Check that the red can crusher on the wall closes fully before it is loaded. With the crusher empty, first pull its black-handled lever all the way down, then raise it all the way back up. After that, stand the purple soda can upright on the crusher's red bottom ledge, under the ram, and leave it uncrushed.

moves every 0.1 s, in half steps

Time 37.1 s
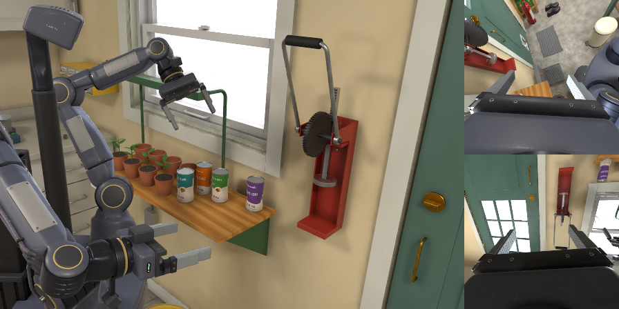C521 R483606419581510558441507580110e384563430 L476582538549577459414533460110e376568554

hold
R502494505498500499500
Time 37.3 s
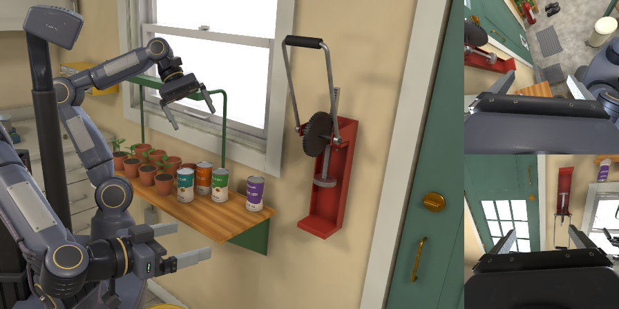C521 R483606419581510558441507580110e384563430 L476582538549577459414533460110e376568554

R508488513495498496500
R518474528492494493500
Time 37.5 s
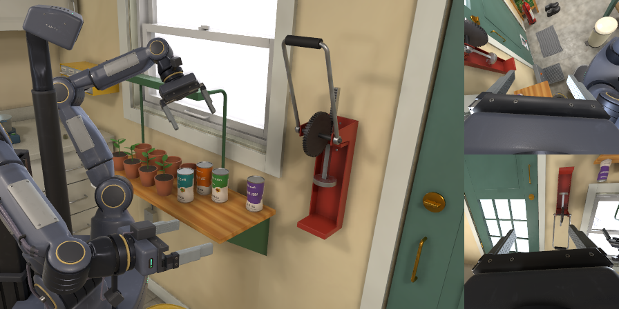C521 R484604421580510559440509580110e383564431 L476582538549577459414533460110e376568554

R530458547486490491500
R538446560481486489500
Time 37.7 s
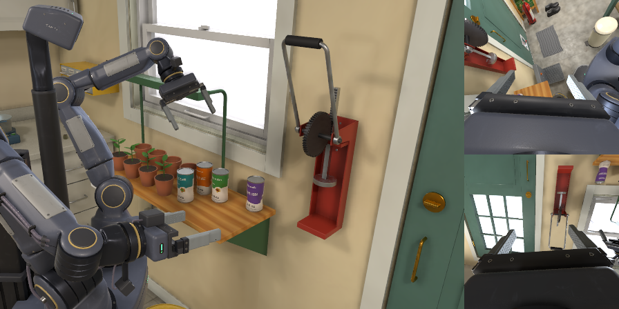C521 R488599426578511562437516576110e382564430 L476582538549577459414533460110e376568554

R545438571479482488500
R546436574479478486500
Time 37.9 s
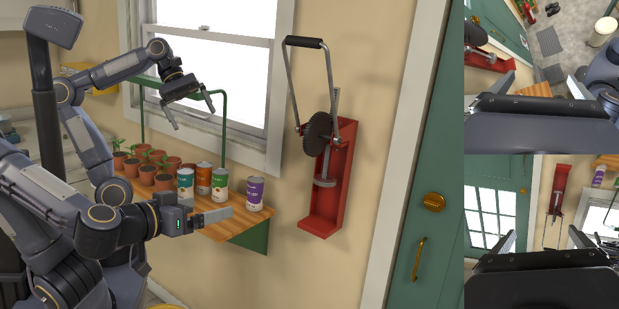C521 R493593434574513566433524570110e381564428 L476582538549577459415533460110e376568554

R548432574479478486500
R550432575480478484500
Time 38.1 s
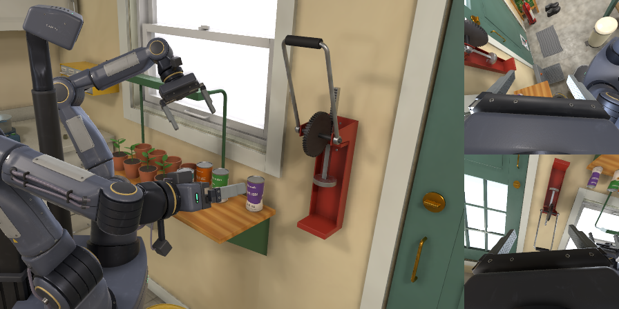C521 R498586441569515571429533562110e383564425 L476582538549577459415533460110e376568554

R548434574480478484500
R545432576481478483500
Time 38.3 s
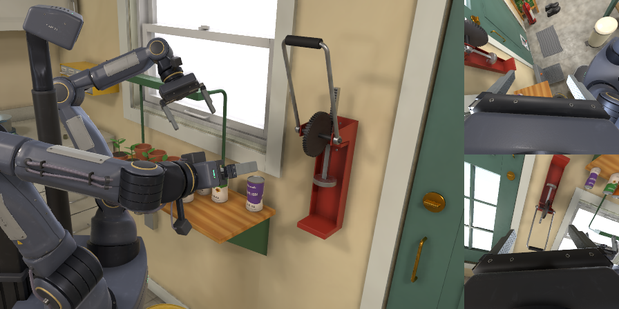C521 R502581447565516574427539556110e388563420 L476582538549577459415533460110e376568554

R546432574484480479500
R546430574485482478500
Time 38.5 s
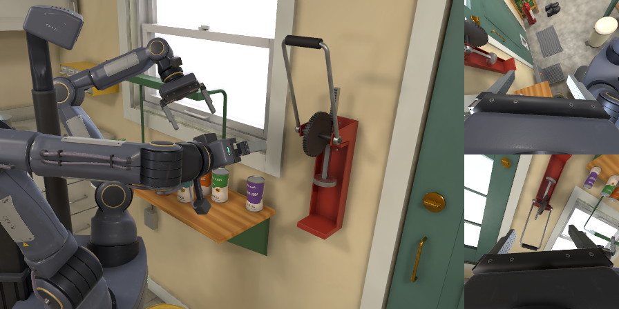C521 R508572457560517578426549546110e393562416 L476582538549577459415533460110e376568554

R544428573483484475500
R542426572485488471500
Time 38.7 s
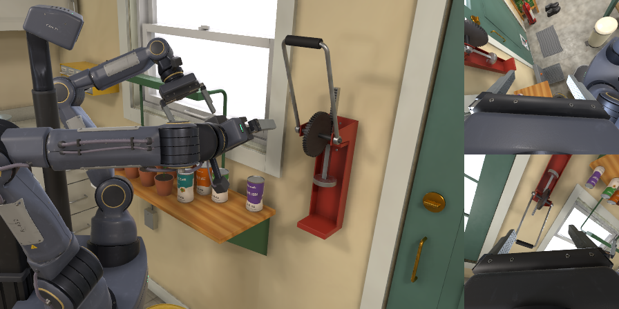C521 R511567462557517580428556540110e400561412 L476582538549577459415533460110e376568554

R540424572485490469500
R537426568487494466500
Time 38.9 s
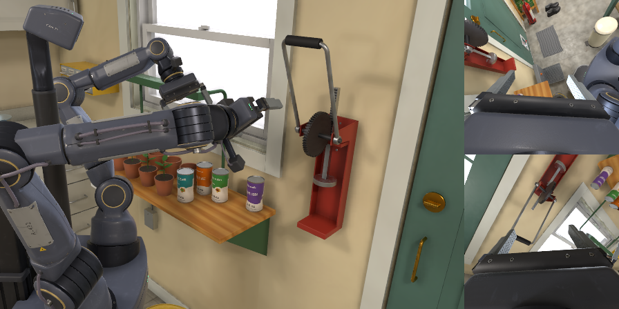C521 R517557472556515582434568532110e407561409 L476582538549577459415533460110e376568554

R537426564487496464500
R532430560487500464500
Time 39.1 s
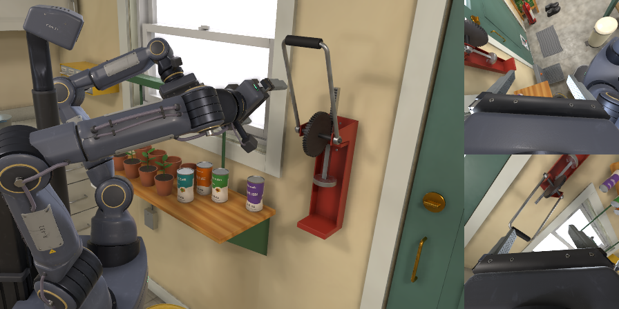C521 R521550478557512582443577528110e414562406 L476582538549577459415533460110e376568554

R529432557487504464500
R524434553489506464500
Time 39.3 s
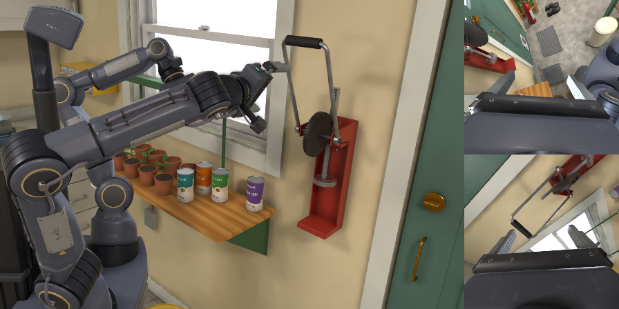C521 R524543484559509580454585525110e421563404 L476582538549577459415533460110e376568554

R523436549489506464500
R523438549490508462500
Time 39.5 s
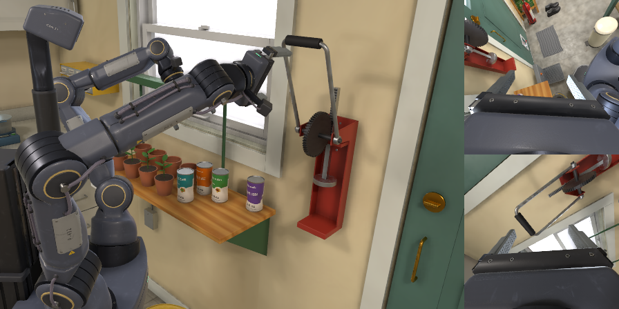C521 R526536489562504579466591522110e427563404 L476582538549577459415533460110e376568554

R522444546489510464500
R524448547487510466500
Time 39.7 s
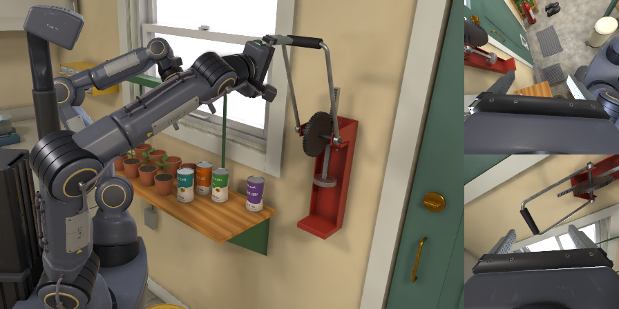C521 R529531494565500576479596519110e433564406 L476582538549577459415533460110e376568554

R527450550487512466500
R529460549488510468500
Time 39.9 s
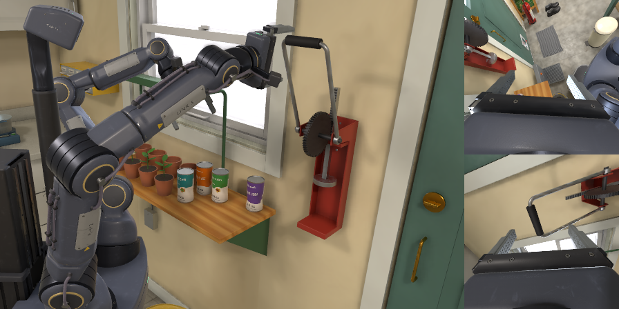C521 R532526499567496574491599514110e438564410 L476582538549577459415533460110e376568554

R529466549487508470500
R527478537489508477500
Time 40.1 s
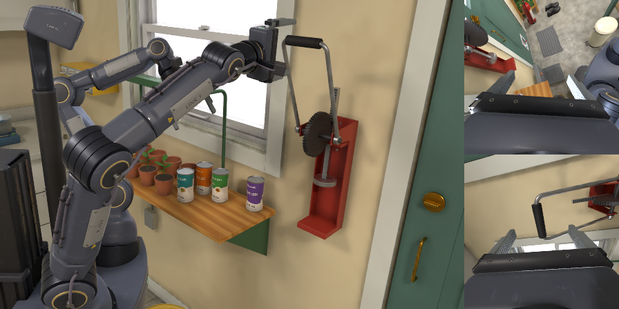C521 R535524503568493573499599510110e443564415 L476582538549577459415533460110e376568554

R518488526492504487500
R509494512496502492500
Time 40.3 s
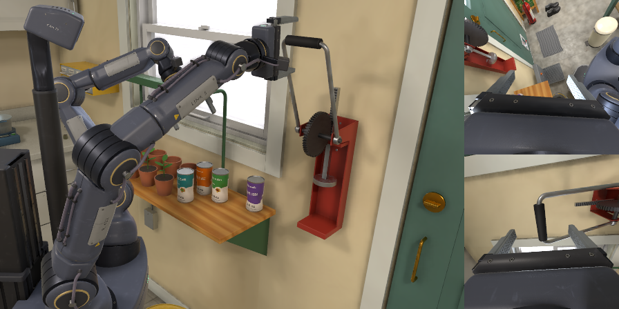C521 R538522507569492572505600507110e445564418 L476582538549577459414533460110e376568554

R503496503
hold
